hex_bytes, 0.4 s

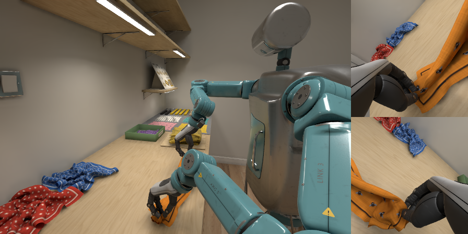R 52 324 692, 19 98 -8, -91 21 37, 0, tips 16 43 122, 21 56 124, 4 57 124. L -32 408 458, -2 100 0, 92 2 -38, 0, tips 16 -42 122, 22 -55 124, 4 -57 124. Base. Camera 1220, 0 22 98, 100 -1 0

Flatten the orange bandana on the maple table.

7B27BC73C80181986AFFF8008008008008008008008008007FF7D26427567FA86EFFE800800800800800800800800800800800800
